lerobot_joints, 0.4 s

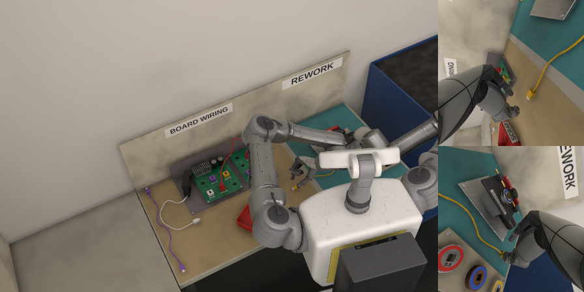R joints 76 70 -117 128 11 -69 86, 566 -322 68, 11 -44 -89, 97 24 0, 15, tips 15 29 134, 16 73 135, 7 47 80, -11 43 71. L joints 91 11 -100 90 -113 105 -80, 484 15 67, -18 57 -80, -97 -24 4, 15, tips 15 -28 134, 16 -73 135, 7 -47 80, -11 -44 71. Torso joints 730. Base. Camera -628 442 1690, 65 -8 -76, -23 -97 -10
{"right_j1.pos": 76.1, "right_j2.pos": 70.0, "right_j3.pos": -117.1, "right_j4.pos": 128.2, "right_j5.pos": 11.5, "right_j6.pos": -69.1, "right_j7.pos": 85.8, "right_grip.pos": 15, "right_thumb_x.pos": 15.0, "right_thumb_y.pos": 28.9, "right_thumb_z.pos": 133.8, "right_index_x.pos": 16.3, "right_index_y.pos": 73.5, "right_index_z.pos": 135.0, "right_middle_x.pos": 6.9, "right_middle_y.pos": 46.9, "right_middle_z.pos": 79.8, "right_ring_x.pos": -10.6, "right_ring_y.pos": 43.3, "right_ring_z.pos": 70.9, "left_j1.pos": 91.4, "left_j2.pos": 11.2, "left_j3.pos": -100.2, "left_j4.pos": 90.3, "left_j5.pos": -113.4, "left_j6.pos": 105.4, "left_j7.pos": -79.9, "left_grip.pos": 15, "left_thumb_x.pos": 14.9, "left_thumb_y.pos": -28.1, "left_thumb_z.pos": 133.8, "left_index_x.pos": 16.2, "left_index_y.pos": -72.8, "left_index_z.pos": 135.3, "left_middle_x.pos": 7.2, "left_middle_y.pos": -46.7, "left_middle_z.pos": 79.7, "left_ring_x.pos": -10.6, "left_ring_y.pos": -43.5, "left_ring_z.pos": 71.4, "t1.pos": 729.7, "forward.pos": 0.0, "left.pos": 0.0, "turn_left.pos": 0.0}

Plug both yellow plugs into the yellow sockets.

{"right_j1.pos": 73.8, "right_j2.pos": 68.1, "right_j3.pos": -118.8, "right_j4.pos": 122.2, "right_j5.pos": 7.8, "right_j6.pos": -70.5, "right_j7.pos": 83.4, "right_grip.pos": 15, "right_thumb_x.pos": 14.9, "right_thumb_y.pos": 29.0, "right_thumb_z.pos": 133.8, "right_index_x.pos": 16.1, "right_index_y.pos": 73.0, "right_index_z.pos": 135.0, "right_middle_x.pos": 6.9, "right_middle_y.pos": 47.1, "right_middle_z.pos": 79.3, "right_ring_x.pos": -10.6, "right_ring_y.pos": 43.2, "right_ring_z.pos": 70.9, "left_j1.pos": 92.0, "left_j2.pos": 1.2, "left_j3.pos": -105.4, "left_j4.pos": 77.0, "left_j5.pos": -112.6, "left_j6.pos": 106.0, "left_j7.pos": -86.8, "left_grip.pos": 15, "left_thumb_x.pos": 15.0, "left_thumb_y.pos": -27.7, "left_thumb_z.pos": 133.8, "left_index_x.pos": 16.7, "left_index_y.pos": -73.3, "left_index_z.pos": 135.3, "left_middle_x.pos": 7.1, "left_middle_y.pos": -46.9, "left_middle_z.pos": 79.5, "left_ring_x.pos": -10.5, "left_ring_y.pos": -43.6, "left_ring_z.pos": 70.8, "t1.pos": 731.3, "forward.pos": 0.0, "left.pos": 0.0, "turn_left.pos": 0.0}
